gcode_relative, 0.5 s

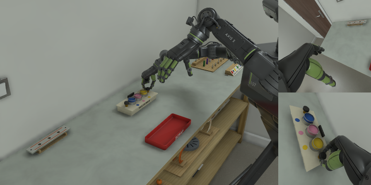R 397 -609 72, -1 -2 -100, 98 -17 0, 10, tips 13 30 124, 15 67 125, 7 44 65, -10 41 57, -22 41 52. L 534 44 451, 0 0 -100, -100 0 0, 96, tips 15 12 123, 21 -106 124, 4 -106 125, -13 -107 122, -28 -104 102. Base. Camera 964 929 885, -28 -84 -46, -95 31 0

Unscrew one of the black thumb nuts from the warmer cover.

T1 G91 G1 X0.4 Y0.1 Z0.1 A0.1 B0.0 C-17.3 S11.9
T1 M100 (thumb) -0.2 -2.4 0.7
T1 M100 (index) -0.4 3.0 0.5
T1 M100 (ring) 0.1 0.0 1.1
T2 G91 G1 X-0.2 Y0.4 Z0.1
M100 (base) 0.1 0.0 0.1
